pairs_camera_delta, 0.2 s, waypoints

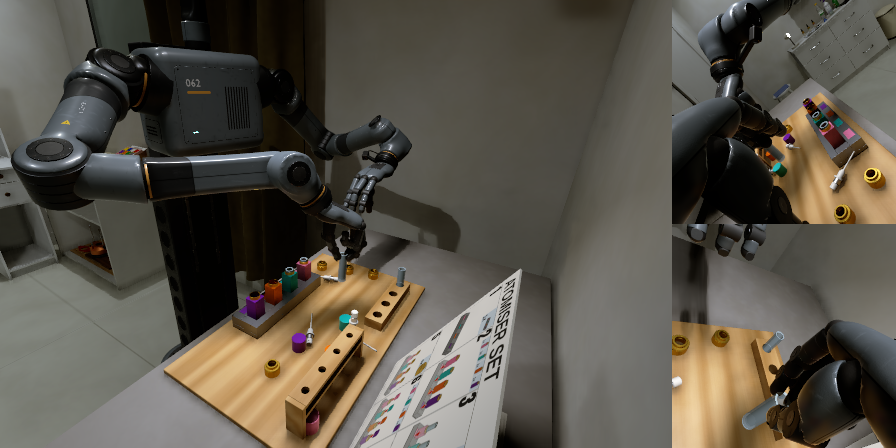R 15 64 709, 0 91 41, 95 -12 28, 7, tips 17 35 123, 25 61 125, 6 57 124, -14 43 56. L 65 -44 879, -22 97 10, 50 2 86, 96, tips 17 13 122, 29 -106 123, 6 -107 125, -18 -107 121. Camera 493, 4 -91 -40

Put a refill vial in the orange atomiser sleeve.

R: position x=-104 y=-16 z=-26 rotation rx=+0.2 ry=-4.2 rz=-1.8 grip=-7 thumb thumb_x=+3 thumb_y=+25 thumb_z=-11 index index_x=-1 index_y=-14 index_z=-5 middle middle_x=+0 middle_y=-12 middle_z=-6 ring ring_x=+0 ring_y=+0 ring_z=+0 | L: position x=+0 y=+0 z=+0 rotation rx=-0.1 ry=-0.5 rz=-0.7 thumb thumb_x=+0 thumb_y=+0 thumb_z=+0 middle middle_x=+0 middle_y=+0 middle_z=+0 ring ring_x=+0 ring_y=+0 ring_z=+0
